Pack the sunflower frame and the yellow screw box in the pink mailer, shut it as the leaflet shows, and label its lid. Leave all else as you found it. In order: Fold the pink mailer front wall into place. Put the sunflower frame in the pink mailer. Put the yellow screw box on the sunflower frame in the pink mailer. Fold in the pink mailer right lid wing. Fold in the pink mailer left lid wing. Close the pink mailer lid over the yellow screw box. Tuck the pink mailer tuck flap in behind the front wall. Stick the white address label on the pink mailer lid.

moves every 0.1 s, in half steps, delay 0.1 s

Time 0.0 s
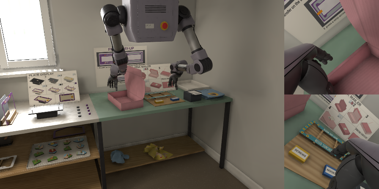C517 R560616677500600500467500594096t515488623i526605624m505606625r484606622l460602603e590556578 L433626718500600500533500406096t515512623i526395624m505394625r484394622l460398603e458547623

hold
R501496498500502500500t500503501i500497501m500496500r500496500l501497501 L494496498
R502490494500506500500t500507501i499493501m500493500r501493500l501495503 L487488495
R503482491499512502500t500510501i499490501m500490500r501490500l502493504 L476476491
R507472486497516501500t500511500i499489500m500489500r501490500l501494503 L462462486
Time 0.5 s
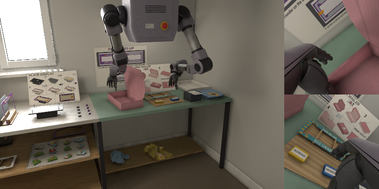C517 R560614677500600500470500595093t515493624i525600626m505601625r484601622l461599605e590555577 L431625717500600500533500406096t515512623i526395624m505394625r484394622l460398603e458548622

R509460480497522501500t500511500i499490500m500489500r501489500l501494503 L445448480
R511450476497528503500t500511500i499490500m500489500r501489500l501494502 L434438476
R512446472497532503500t500511500i499490500m500489500r501489500l501493502 L429430474
R514444473497532503500t500511500i499490500m500489500r501489500l502491501 L427426473
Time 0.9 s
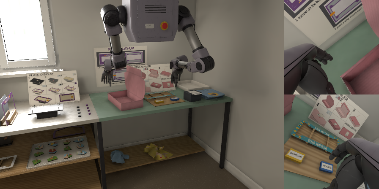C517 R562604672497600498488501599066t515506624i524587626m505588625r486587622l463590609e591553572 L418612713500600500533500406096t515512623i526395624m505394625r484394622l460398603e456552616

R511452474497528501500t500512500i499489500m500488500r501489500l502490500 L434436476
R510456478497526501500t500510500i499489500m500488500r501489500l502490500 L443444481
R507468486497520501500t500510500i499489500m500488500r501489500l502490500 L459458485
R506480489498512499500t500508500i499494500m500495500r500495500l502490500 L472472490
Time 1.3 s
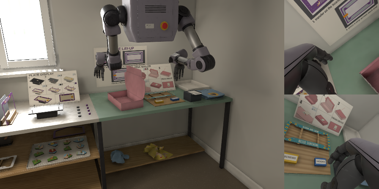C517 R564594667495600497509503600039t515519624i523574626m505573625r487574622l466578609e590551566 L405599708500600500533500406096t515512623i526395624m505394625r484394622l460398603e448554613

R505490493498506499500t500502500i500495500m500496500r500495500l501496500 L485486495
R501496498t500503500r500498500l501496500
Rt500502499i500496499
Rt501511497i499493498m500496499
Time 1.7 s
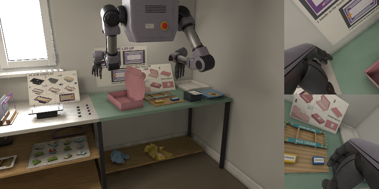C517 R565592666495600497513504599028t515524624i522567626m505568625r487568622l467570609e589550565 L402596707500600500533500406096t515512623i526395624m505394625r484394622l460398603e445555612

Rt500501500i500501500m500499500
Ri500502501 B498503503
B495511510
Ri500501500m500501500 B489522520
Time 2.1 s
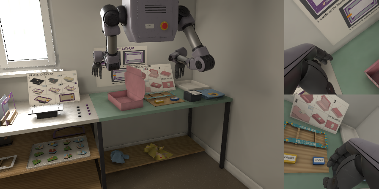C517 R564592666495600497512504599024t515527624i522567626m505566625r487568622l467569610e589550565 L401596706500600500534500406096t515512623i526395624m505394625r484394622l460398603e445555612

B483532529
B478541538
B474548544
B471553549
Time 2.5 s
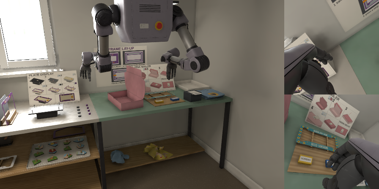C517 R544592658495600496503504600026t515526624i522567625m505567625r487568622l467569610e580551561 L378596683500600500543500410096t515512623i526395624m505394625r484394622l460398603e433555596

B469556552
B468557553
B468556552
B471551548
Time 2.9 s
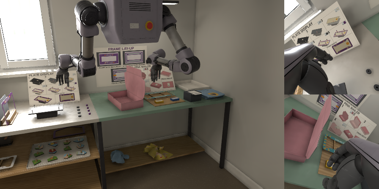C517 R513592641496600495487504599026t515526624i522567625m505567625r487568622l467569610e564551552 L345596639500600500556500417096t515512623i526395624m505394625r484394622l460398603e413555563

B475545542
B479539537
B484531529
B489520519
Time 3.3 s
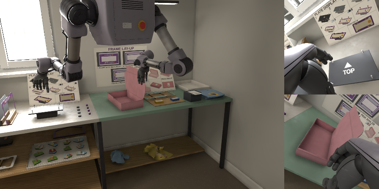C517 R491592624497600495475504597026t515526624i522567625m505567625r487568622l467569610e552551541 L324596601500600500566500425096t515512623i526395624m505394625r484394622l460398603e401555533

B495510509
hold
hold
hold
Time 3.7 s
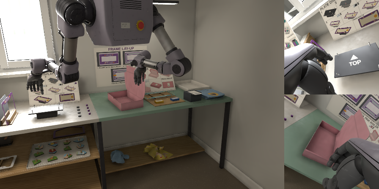C517 R487592621497600495473504596026t515526624i522567625m505567625r487568622l467569610e549551538 L321596594500600500568500427096t515512623i526395624m505394625r484394622l460398603e398555524

hold
hold
hold
R500502500 L500502500
R500510500e500510500 L500510500e500510500
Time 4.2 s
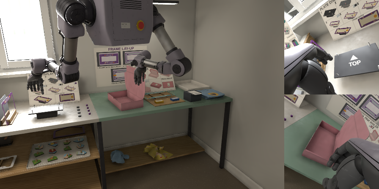C517 R487592621497600495473504596026t515526624i522567625m505567625r487568622l467569610e549550539 L321596594500600500568500427096t515512623i526395624m505394625r484394622l460398603e398555525

R500522500e500524500 L500522500e500524500
R500536500e500536500 L500536500e500536500
R500546500e499540497 L500546500e500540500
R500552500e499542497 L500552500e501542498
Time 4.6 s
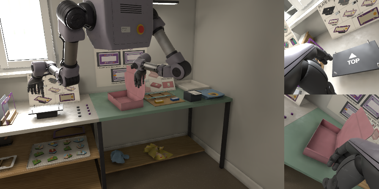C517 R487598621497600495473504596026t515526624i522567625m505567625r487568622l467569610e549555538 L321602594500600500568500427096t515512623i526395624m505394625r484394622l460398603e398559524

R500548500e499542497 L500548500e501542498
R500542500e500542500 L500544500e500542500
R500538500e500542500 L500540500e500542500
R500542500e500542500 L500542500e500542500
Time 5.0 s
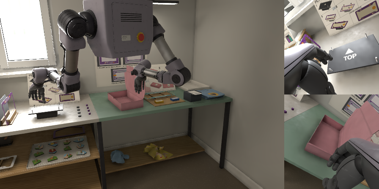C517 R487609621497600495473504596026t515526624i522567625m505567625r487568622l467569610e549564538 L321613594500600500568500427096t515512623i526395624m505394625r484394622l460398603e398568524

R500540500e500540500 L500540500e500542500
R500540500e500542500 L500540500e500542500
R500540500e500542500 L500538500e500542500
R500540500e500542500 L500540500e500542500
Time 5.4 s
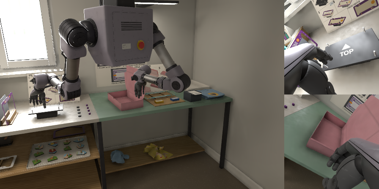C517 R487617621497600495473504596026t515526624i522567625m505567625r487568622l467569610e549573538 L321622594500600500568500427096t515512623i526395624m505394625r484394622l460398603e398577524

R500536500e502542501 L500536500e500542500
R500522500e503534503 L500524500e500534500
R500508500
hold
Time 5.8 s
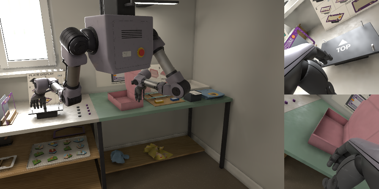C517 R487624621497600495473504596026t515526624i522567625m505567625r487568622l467569610e549582538 L321628594500600500568500427096t515512623i526395624m505394625r484394622l460398603e398586524

L500500500
hold
R500502500
R497502501500502500500
R490500509500508500500
